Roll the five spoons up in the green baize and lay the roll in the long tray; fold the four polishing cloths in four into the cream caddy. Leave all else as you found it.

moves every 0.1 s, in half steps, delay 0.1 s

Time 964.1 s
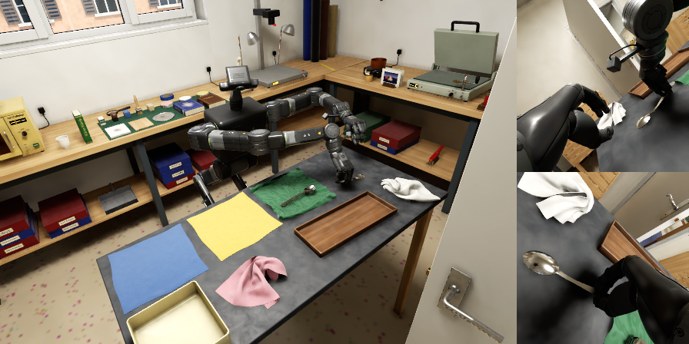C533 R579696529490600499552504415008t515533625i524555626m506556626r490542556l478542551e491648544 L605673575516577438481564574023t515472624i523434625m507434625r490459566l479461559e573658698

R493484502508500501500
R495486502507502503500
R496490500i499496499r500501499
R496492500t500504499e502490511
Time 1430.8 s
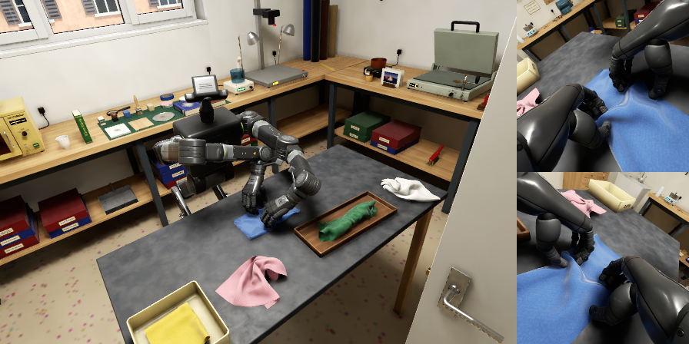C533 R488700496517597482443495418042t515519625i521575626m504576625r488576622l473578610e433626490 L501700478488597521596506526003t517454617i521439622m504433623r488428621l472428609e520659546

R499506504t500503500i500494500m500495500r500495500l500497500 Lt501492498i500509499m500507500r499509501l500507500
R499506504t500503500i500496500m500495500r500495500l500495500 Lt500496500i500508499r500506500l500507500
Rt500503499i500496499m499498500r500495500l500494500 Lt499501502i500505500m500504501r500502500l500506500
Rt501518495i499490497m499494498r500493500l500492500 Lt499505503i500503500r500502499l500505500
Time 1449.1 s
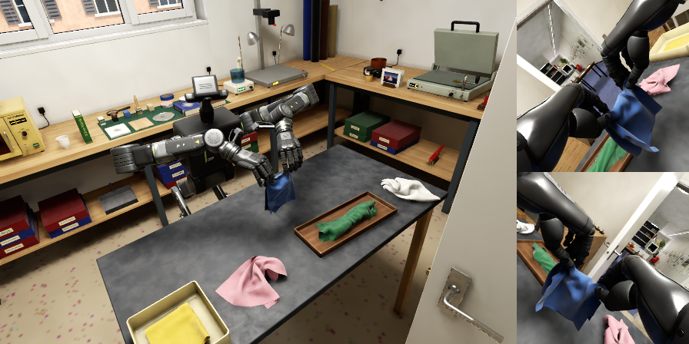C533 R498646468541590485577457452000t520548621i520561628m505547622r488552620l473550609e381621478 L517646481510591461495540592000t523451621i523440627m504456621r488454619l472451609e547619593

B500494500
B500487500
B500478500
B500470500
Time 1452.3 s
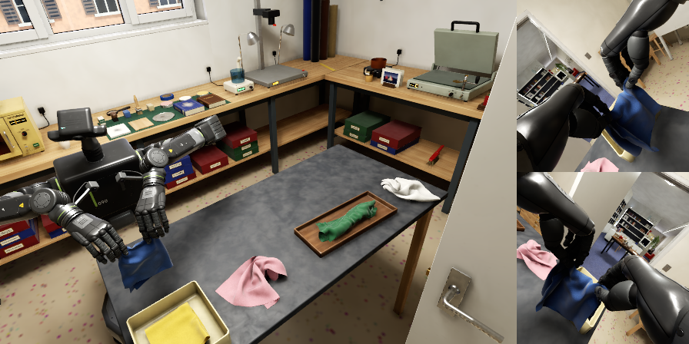C533 R397646395541590485577457452000t520548621i520561628m505547622r488552620l473550609e280621405 L416646408510591461496540592000t523451621i523440627m504456621r488454619l472451609e446619519

hold
hold
hold
hold
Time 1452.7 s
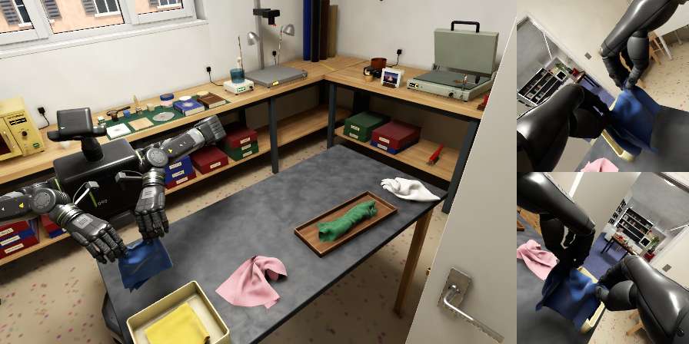C533 R397646395541590485577457452000t520548621i520561628m505547622r488552620l473550609e280621405 L416646408510591461496540592000t523451621i523440627m504456621r488454619l472451609e446619519

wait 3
R504496495 L506498496
R511496487498500499500 L512496490498500499500
R524496475496500499500 L524496475497500497500
R537494465495500496500 L537494465495500496500
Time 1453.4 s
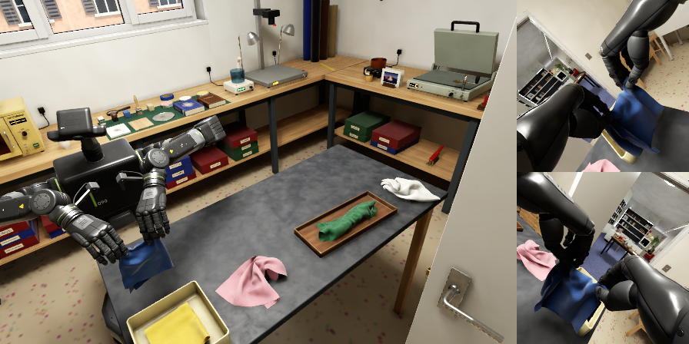C533 R399646393541590485576456452000t520548621i520561628m505547622r488552620l473550609e281622405 L417646406510591460496540591000t523451621i523440627m504456621r488454619l472451609e446620519

R545492453495500496500 L547494454495500496500
R552492447495500496500e550506498 L552492447493500495500e492510469
R555494444493500495500e556506500 L555494444493498495500
R554494441491500495500e556512500 L555492444491498495500
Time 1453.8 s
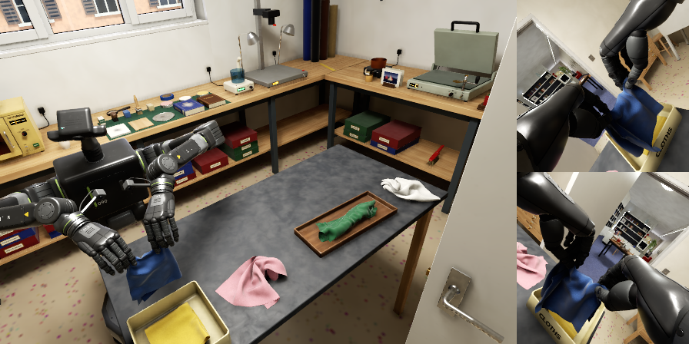C533 R410645381544588481575453454000t520548621i520561628m505547622r488552620l473550609e291623404 L428645394513589457497544590000t523451621i523440627m504456621r488454619l472451609e445622512

R554496441491500495500e559514501 L553496443491500495500
R555498439492500493500 L554498441492500493500
R554500441492500493500 L554498441492500493500
R552502441490502492500 L554500441489500494500
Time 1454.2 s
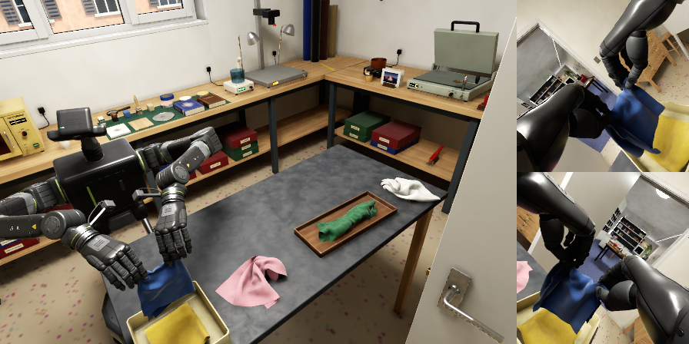C533 R420645371546586478574449457000t520548621i520561628m505547622r488552620l473550609e300625404 L438645384516587453498548588000t523451621i523440627m504456621r488454619l472451609e443625506

R552502441490502492500 L554502441489500494500
R552502441490500492500 L553502443489498494500
R548506446492500493500 L548506447491498495500
R541512453493500495500 L541512453493500495500
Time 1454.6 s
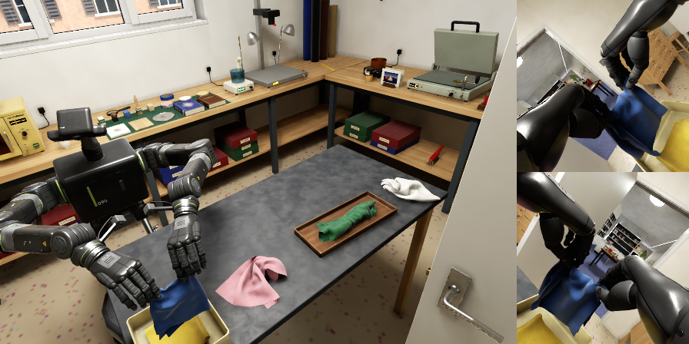C533 R431646358550582473572443460000t520548621i520561628m505547622r488552620l473550609e313631405 L449646372519583448500553585000t523451621i523440627m504456621r488454619l472451609e439632496

R533520463495502496500 L533520463495500496500
R524528471 L526528471
R517532478 L518532481
R511534487 L511534487
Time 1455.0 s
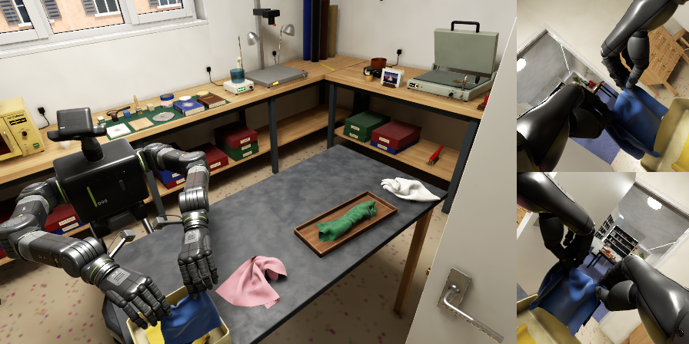C533 R438651350551581471570441461000t520548621i520561628m505547622r488552620l473550609e326640409 L456651363521582446501555584000t523451621i523440627m504456621r488454619l472451609e432640485

R507534494 L507534494
R503532499 L503532497
R498530499 L500528500498500499500
R497524501 L499524502
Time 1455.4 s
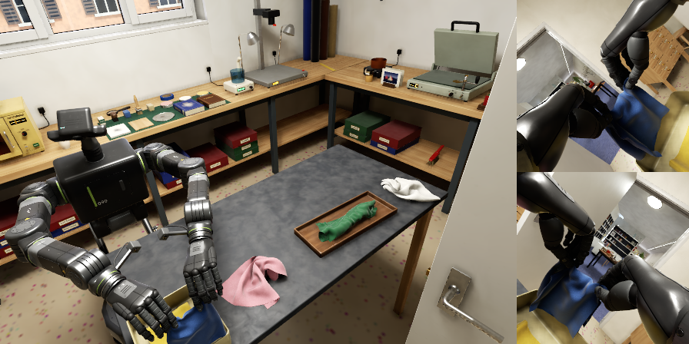C533 R439658349551581470570441461000t520548621i520561628m505547622r488552620l473550609e328643409 L457657362521582446501555584000t523451621i523440627m504456621r488454619l472451609e431643483

R497516503 L499518504
R497510503e502504501 L498510506
Re504500501 Le499498497
hold
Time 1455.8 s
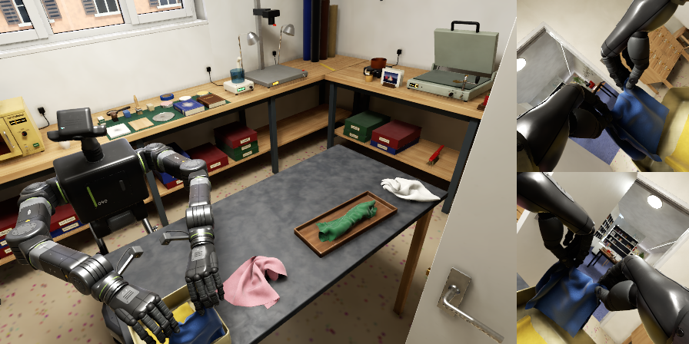C533 R439661348551581470570441461000t520548621i520561628m505547622r488552620l473550609e328645409 L457662362521581446501555583000t523451621i523440627m504456621r488454619l472451609e433645484

hold
hold
L497500503
hold
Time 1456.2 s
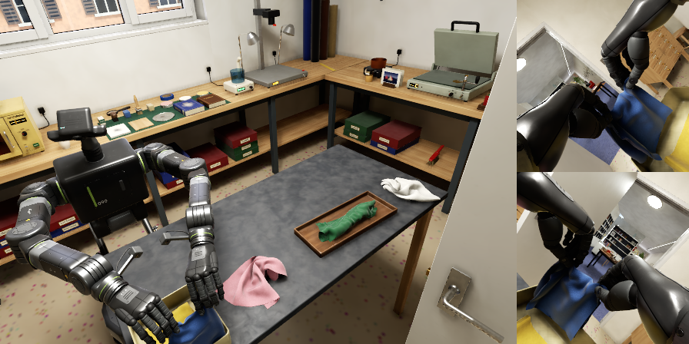C533 R439661348551581470570441461000t520548621i520561628m505547622r488552620l473550609e328645409 L457661362521581446501555583000t523451621i523440627m504456621r488454619l472451609e432645484

R496498505
R495498507 L496498505
R493496506
hold
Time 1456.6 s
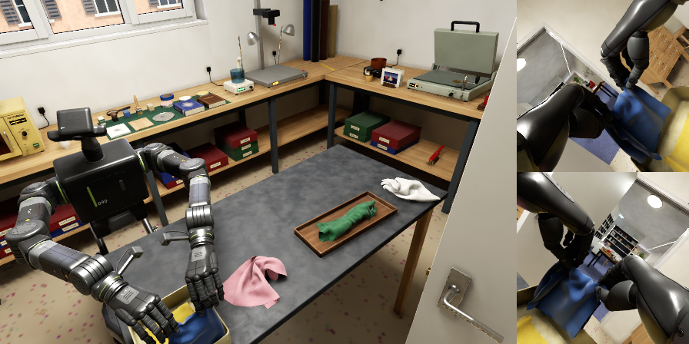C533 R439661348551581470570441461000t520548621i520561628m505547622r488552620l473550609e328644409 L457661362521581446501555583000t523451621i523440627m504456621r488454619l472451609e432645484

hold
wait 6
R497500503 L498500506
R497504503 L498504506
R499510504 L499510504
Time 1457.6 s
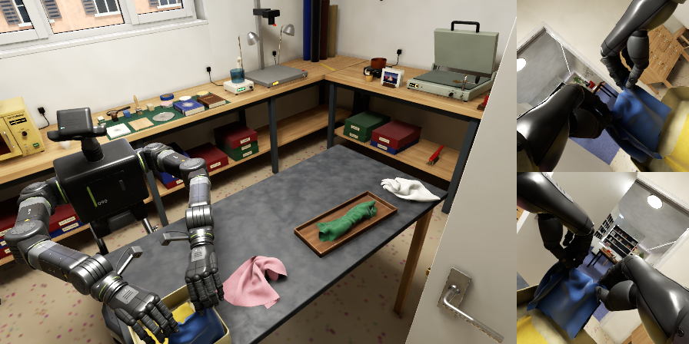C533 R439661348551581470570441461000t520548621i520561628m505547622r488552620l473550609e327644408 L457662362521581446501555583000t523451621i523440627m504456621r488454619l472451609e433645484

R497516503 L497514503
R497520503 L497518503
R495522502 L497522503
R495520502 L495522502
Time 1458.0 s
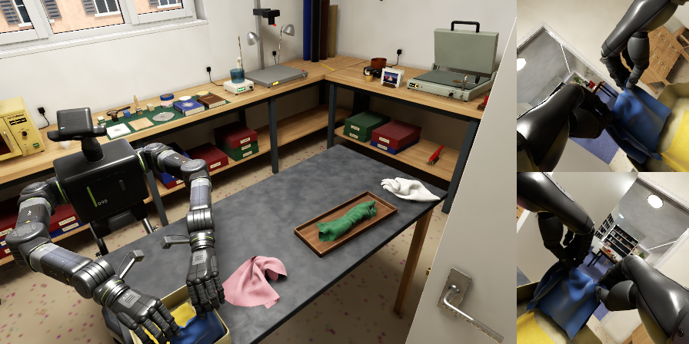C533 R439665348551581470570441461000t520548621i520561628m505547622r488552620l473550609e327646408 L457665362521581446501555583000t523451621i523440627m504456621r488454619l472451609e433646484

R491520501 L493520502
R487518501498500499500 L489516500
R483516500 L483516500499500497500
R479512499498500499500 L479514499
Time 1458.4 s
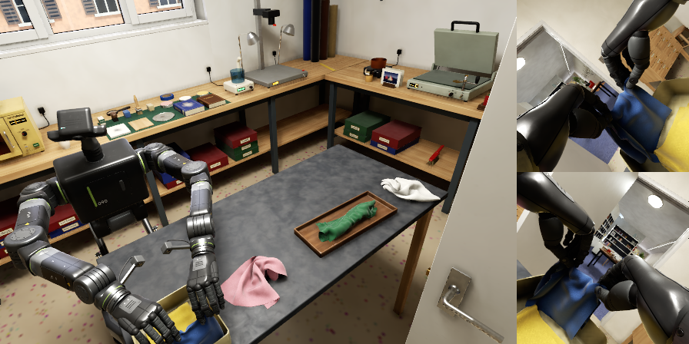C533 R438670348551580470570440461000t520548621i520561628m505547622r488552620l473550609e326648407 L456669361521581446501555583000t523451621i523440627m504456621r488454619l472451609e433648484

R478512500499500497500 L480512501
R478512502497500497500e477498487 L480510503496498499500
R477512504e476496489 L479512505
R476512506496500499500e475498488 L478512507496500499500
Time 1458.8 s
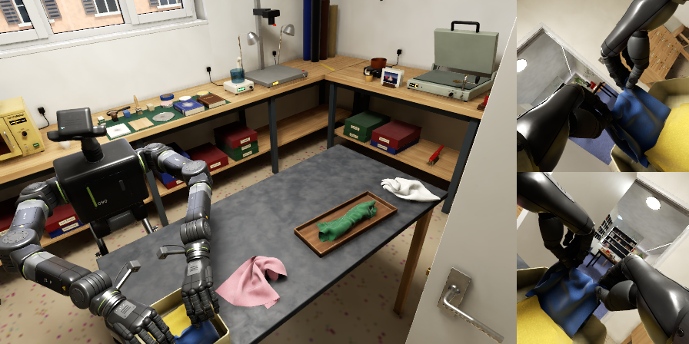C533 R434673347553579469569439462000t520548621i520561628m505547622r488552620l473550609e320648404 L452673360523580444502557582000t523451621i523440627m504456621r488454619l472451609e434648485

R477514510e473506488 L478514509e504494506
R477514510498500499500e473512488 L479514511499500497500
R479510509499500497500e476516489 L481510510497500497500
R485506507 L484506509
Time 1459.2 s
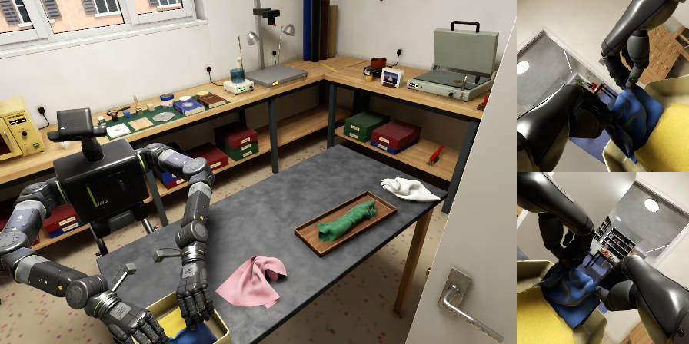C533 R430675348553578468569438463000t520548621i520561628m505547622r488552620l473550609e316649402 L449675361523579443503558582000t523451621i523440627m504456621r488454619l472451609e435647487

R489504507498500499500 L491504507
L496502505
hold
hold
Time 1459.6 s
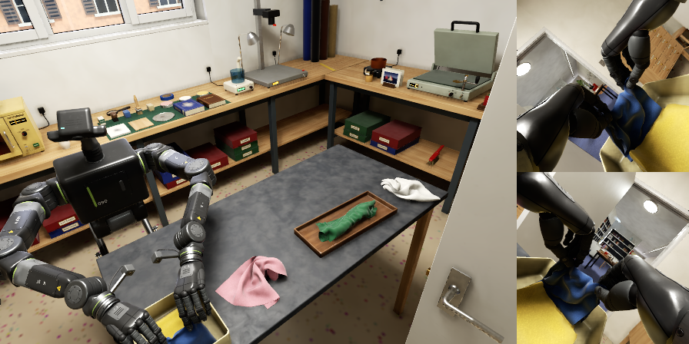C533 R429676348554578467569437463000t520548621i520561628m505547622r488552620l473550609e313651401 L448676362524578443503558581000t523451621i523440627m504456621r488454619l472451609e437648488

hold
R496498505 L495498507
R495502509498500499500 L494500511498500499500
R491506514 L490506515
R489510519497500497500 L489510519497500497500
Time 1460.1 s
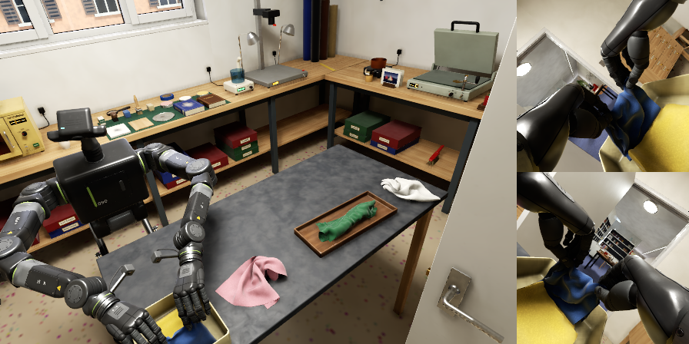C533 R428677349554577467568437464000t520548621i520561628m505547622r488552620l473550609e312651401 L447677362524578442503559581000t523451621i523440627m504456621r488454619l472451609e437649488

R487510523 L487512523
R485512524497500497500 L485512524497500497500
R484510526495500496500 L484512526496500499500
R482512525 L484512526494500498500
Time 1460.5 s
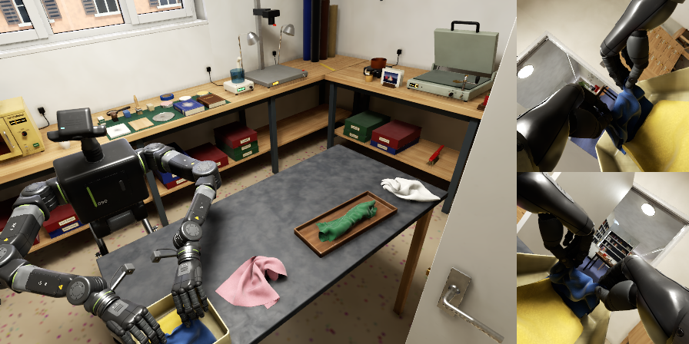C533 R426680354556575465567434465000t520548621i520561628m505547622r488552620l473550609e306660399 L444680367525576441504561579000t523451621i523440627m504456621r488454619l472451609e442655493

R484512526496500499500 L485512524
R485510524496500499500 L486510525497500497500
R487510523497500497500 L487510523497500497500e511516517
R485510522 L487510523
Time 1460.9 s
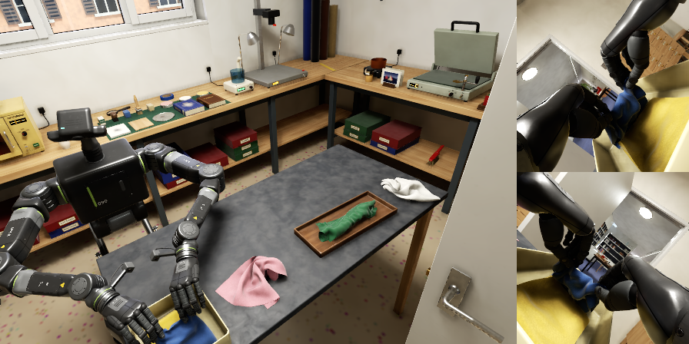C533 R423682358557574463566433467000t520548621i520561628m505547622r488552620l473550609e302666398 L441682371527574439505562578000t523451621i523440627m504456621r488454619l472451609e445661497

R485510522496500499500 L485510522496500499500
R487510523496500499500 L487510523
R487510523 L487510523497500497500
R487508523499500497500 L487508523
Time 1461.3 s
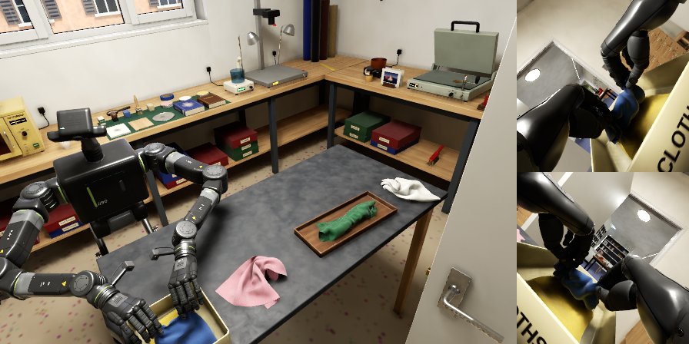C533 R421684362557572462565431468000t520548621i520561628m505547622r488552620l473550609e298671398 L439684375528573437506564577000t523451621i523440627m504456621r488454619l472451609e447664501

R486508520497500497500 L487508523
R489506517 L489506517498500499500
R491504512 L491506514
R495502509 L495504509498500499500
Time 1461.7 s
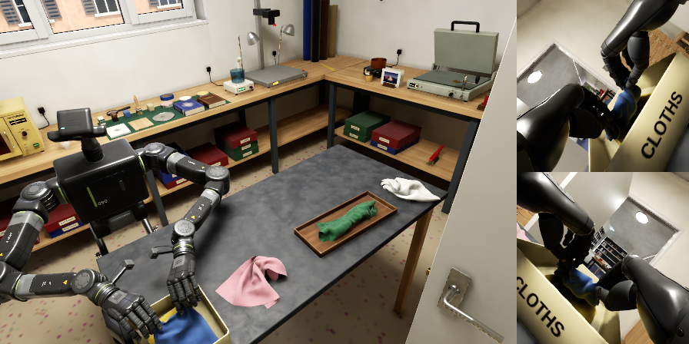C533 R419686365558571461564430469000t520548621i520561628m505547622r488552620l473550609e296674399 L437686378528572436507565576000t523451621i523440627m504456621r488454619l472451609e448668503

L498498506
hold
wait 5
R500498500 L502498501
hold
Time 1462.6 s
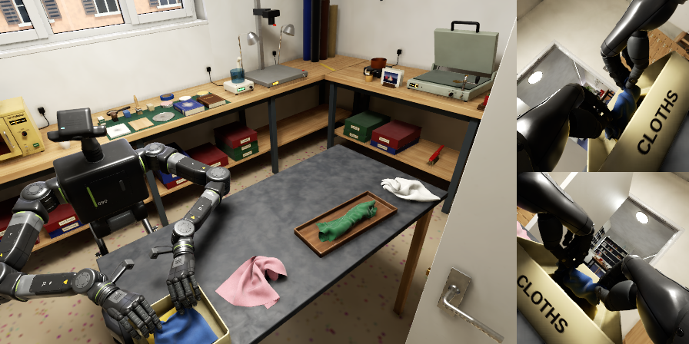C533 R418686366558571461564430469000t520548621i520561628m505547622r488552620l473550609e296675399 L437686379528572436507565576000t523451621i523440627m504456621r488454619l472451609e448668504

hold
R499496502
L499496504
Rt499523487i499472489
Rt498514493i499479492m500502501r499503501l499504500 Lt495486493i497519492m500496501r500495501l499496501
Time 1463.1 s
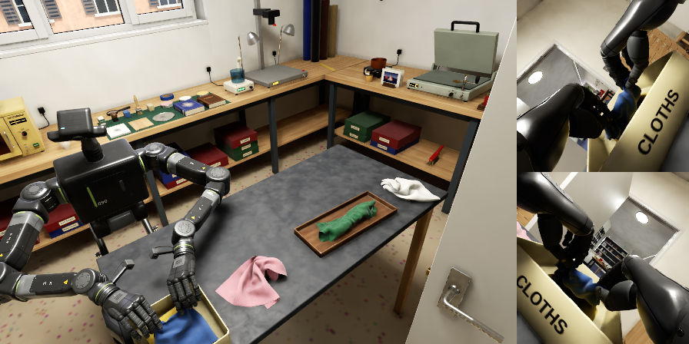C533 R419686365558571461564430469000t520548621i520561628m505547622r488552620l473550609e296675399 L437686379528572436507565576000t523451621i523440627m504456621r488454619l472451609e448668504

Rt496496500i500492496m500511502r499509502l498510501 Lt493505500i498506496m500486503r500487502l499490501
Rt495483503i501504498m499516503r499511502l499518501 Lt492518503i499497498m500482504r499482502l500484500
Rt494480503i501503498m499517503r500510501l500513500 Lt492521503i500496498m500483503r500487501l500489500
Rt496481503i501506499l501507499 Lt494520503m500488501r500492501l501494499
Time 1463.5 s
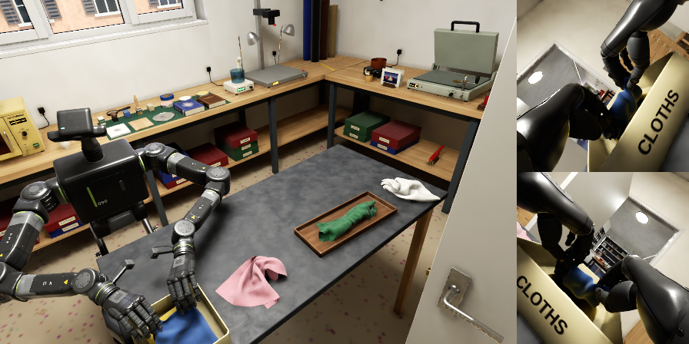C533 R419686366558571461564430469000t518543622i520560626m504556624r487560621l471559610e296675399 L437686379528572436507565576000t520456621i521440625m504445624r488443621l471442610e448668504

Rt498492501i500502500m500503501r500502500l501502499 Lt498508501m500495500l501496500
Rt500499500 Lt500501501i500499501m500499501
Rl500501500 Lm500501500
hold
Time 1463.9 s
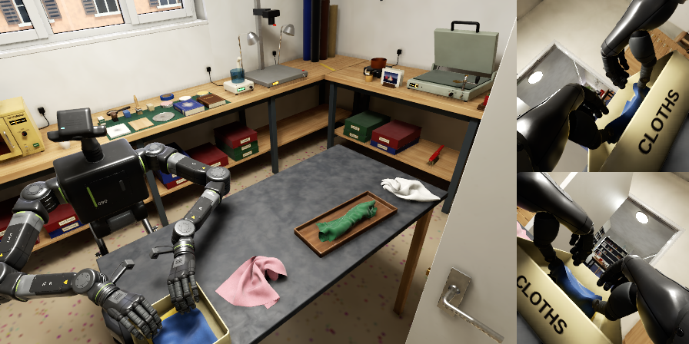C533 R419686365558571461564430469023t514527624i521565625m504565626r488565621l473566609e296675399 L437686379528572436507565576023t514473624i521435625m504434625r488435622l473434610e448668504

Rt500501500 Lm500501500
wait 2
R499496504 L497496503
R496494505 L496494505
R493490508 L495490509
R491486512 L494486511
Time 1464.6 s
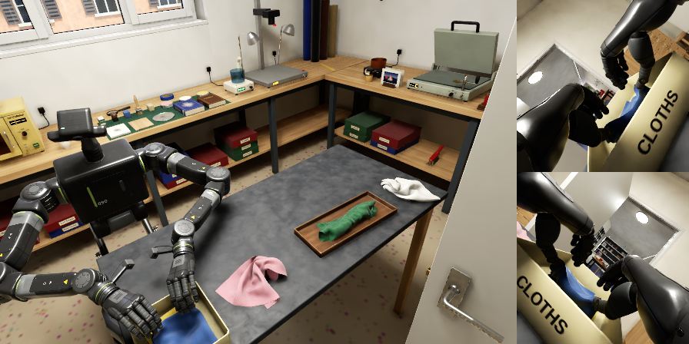C533 R418686366558571461564430469021t515529624i521564625m504565626r487565621l473567609e295674399 L437686379528572436507565576021t515471625i521435626m504436626r488435622l473433610e449668504

R491482514e493484497 L491482514
R490480515e491478495 L490480515502500501500
R485476516503498503500e489472494 L489474519506500502500
R485472518508498507500 L488472521509500505500
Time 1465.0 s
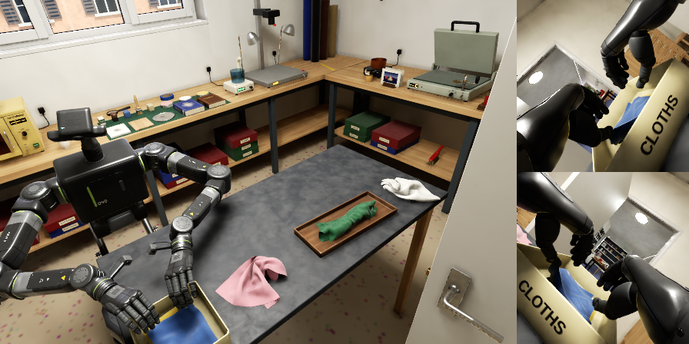C533 R417683368558571461564430469021t515529624i521564625m504565626r487565621l473567609e293671398 L435683382528572437506564576021t515471625i521435626m504436626r488435622l473433610e450665506

R483466517511500511500 L490466522512500509500
R483464517513500511500 L490466522514500509500
R482462513517500513500 L494462521517500513500
R483462511518498515500 L497462520520500514500
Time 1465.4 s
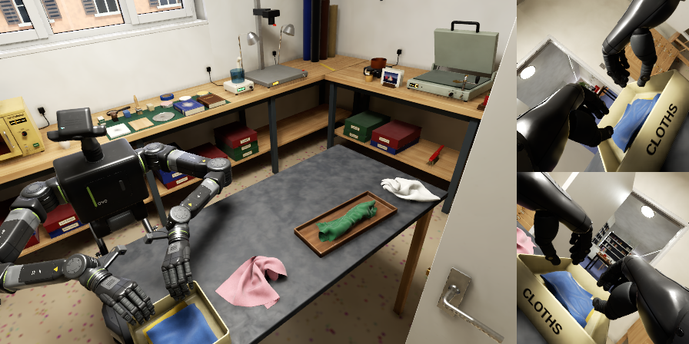C533 R414678371554577466568436465021t515529624i521564625m504565626r487565621l473567609e292664397 L433678385525577442503559580021t515471625i521435626m504436626r488435622l473433610e451659507

R485464507518498520500 L502464518523498517500
R487468501519498522500 L503466514523496519500e493442497
R489468500519498522500 L507468511525494520500
R490468498519498522500 L507468511524494522500
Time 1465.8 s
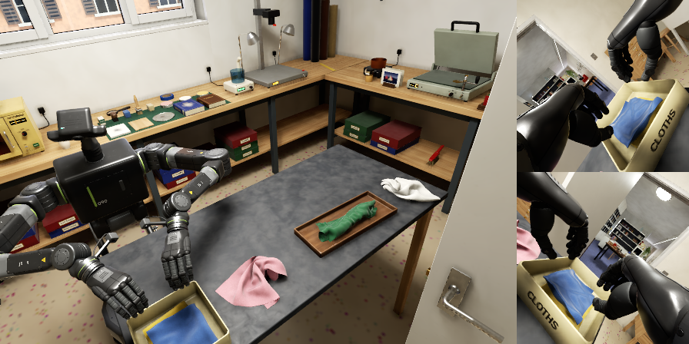C533 R410671372543588478576452457021t515529624i521564625m504565626r487565621l473567609e292650397 L433671389515588456495545589021t515471625i521435626m504436626r488435622l473433610e450645507

R487468500521498523500 L507470511524494522500
R489468500522498521500 L507470511523494524500
R491470501518498520500e529466509 L507472511521494523500
R492476499517498517500 L503476510518494520500
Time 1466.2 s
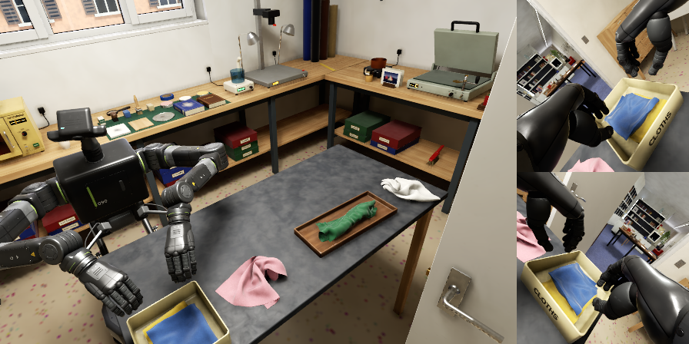C533 R408666372530595492583470453021t515529624i521564625m504565626r487565621l473567609e297643398 L434666391502596471486529595021t515471625i521435626m504436626r488435622l473433610e447640504

R494482500512498513500 L503482510512494513500
R495488502508500507500 L502486507507496509500
R497492503502500505500 L500492504
hold
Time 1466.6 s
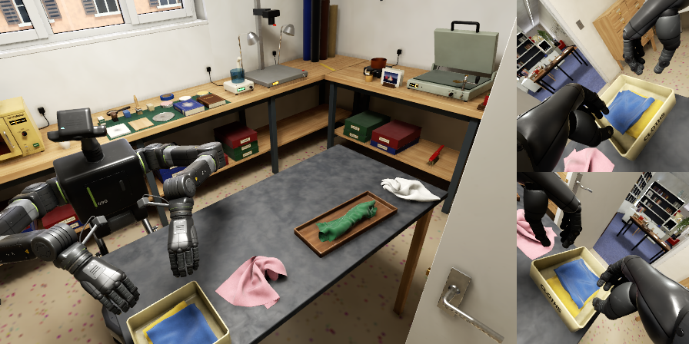C533 R406663372522597499585480451021t515529624i521564625m504565626r487565621l473567609e299640399 L435663393494598479480520596021t515471625i521435626m504436626r488435622l473433610e446638503

R499496502500500500500
hold
hold
R493498506500502500500t500495500i500506500m500506500r500506500l500506500 L503500503501496498500t500504500i500496500m500495500r500495500l500495500
R489496511503504499500t500492500i500508500m500508500r500508500l500508500 L511502506503492499500t500506500i500494500m500493500r500494500l500493500
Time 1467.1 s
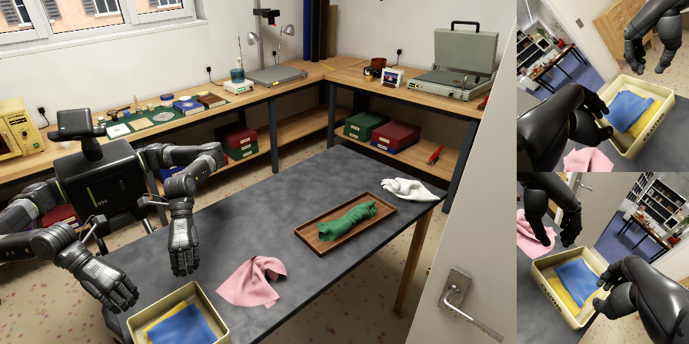C533 R406663372522598499585481451021t515529624i521564625m504565626r487565621l473567609e299640399 L435663393494598479480520596021t515471625i521435626m504436626r488435622l473433610e446638503

R480494518505506498500 L521504508505486498500
R473492526508508495500 L530506511510480497500
R468492535510510495500 L538510512512474496500e490482492
R462490539513512494500 L544512514513468494500
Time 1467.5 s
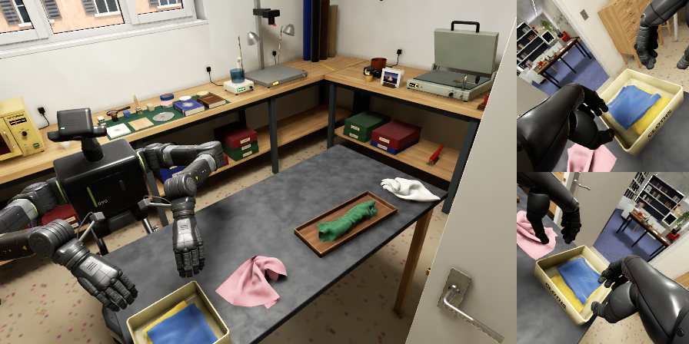C533 R403663375523597502583481448036t515522624i521572625m504572626r487572622l473574609e296640399 L439664394497598482472516595032t515477625i521430626m504429626r488429622l473427610e446637503

R462490543515510493500 L547514516513466494500
R462490545516510491500e456502498 L544518514512468496500
R465492549519506488500e453502499 L543524512512468496500
R468490550521504484500 L536532512511468498500
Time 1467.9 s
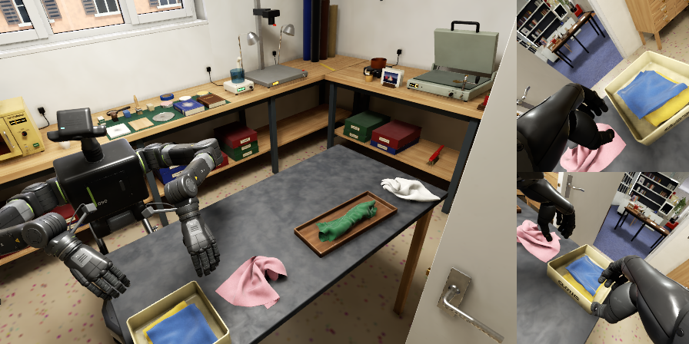C533 R396661385530595510577482439036t515521624i521572626m504572626r487573622l473575609e284640398 L449668397503600492451509586033t515477625i521429626m504429626r488429622l473426610e443634500

R471492553523502483500 L533538510511466498500
R474490557525500479500 L531542509510466497500
R475492555525500479500 L527544508509468499500
R477492551522498481500 L522544508507474498500
